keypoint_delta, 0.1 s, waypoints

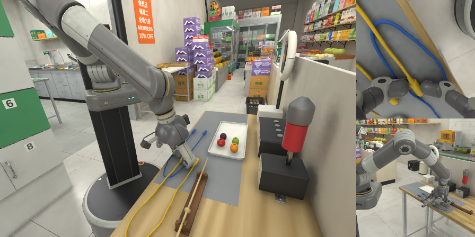R -5 355 476, 22 96 15, -51 -2 86, 15, tips 0 -21 157, 30 125 157, 0 17 159, -30 125 157. Camera 1159, -2 39 92, 100 6 0

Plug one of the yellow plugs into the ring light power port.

R500506500494501507499500499t500497501i500501500m500493501r500501500
